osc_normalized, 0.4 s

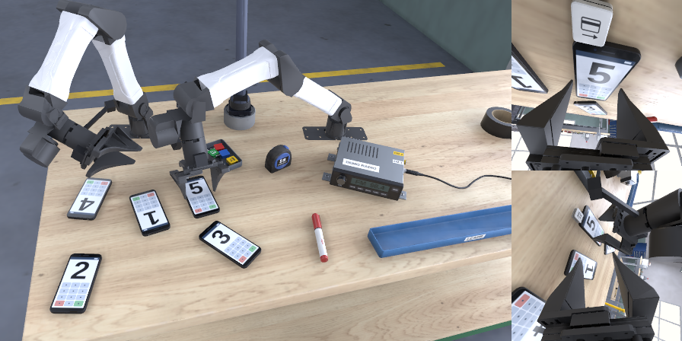R 292 -272 102, 23 85 -47, 12 45 88, 50. L 339 -113 20, 44 17 -88, -35 94 1, 75. Camera 1097 -57 765, -74 8 -66, 6 100 6

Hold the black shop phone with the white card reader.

[0.000, 0.000, 0.000, 0.000, 0.000, 0.000, -0.33, 0.002, 0.001, -0.040, -0.009, -0.005, -0.002, -1.00]
